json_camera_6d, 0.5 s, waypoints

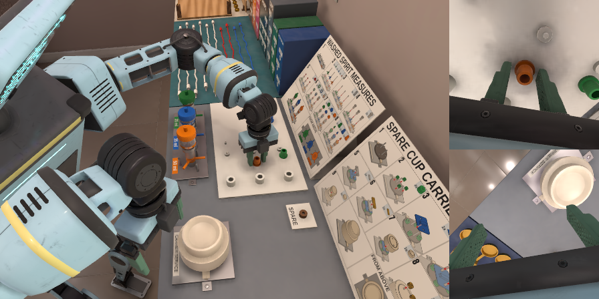R -118 166 568, 4 70 71, 41 -66 63, 110. L 104 34 992, 3 70 72, 94 -27 22, 35. Base. Camera 755, -4 -70 -71
{"right": {"position": [-0.118, 0.166, 0.568], "rotation": [-0.911, -0.268, 0.313, 0.410, -0.663, 0.626], "gripper": 0.110}, "left": {"position": [0.104, 0.034, 0.992], "rotation": [-0.345, -0.666, 0.662, 0.938, -0.267, 0.220], "gripper": 0.035}, "base": [0.000, 0.000, 0.000]}

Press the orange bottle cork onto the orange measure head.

{"right": {"position": [-0.118, 0.166, 0.568], "rotation": [-0.911, -0.268, 0.313, 0.411, -0.663, 0.626], "gripper": 0.110}, "left": {"position": [0.104, 0.034, 0.992], "rotation": [-0.345, -0.666, 0.661, 0.938, -0.267, 0.221], "gripper": 0.000}, "base": [0.000, 0.000, 0.001]}
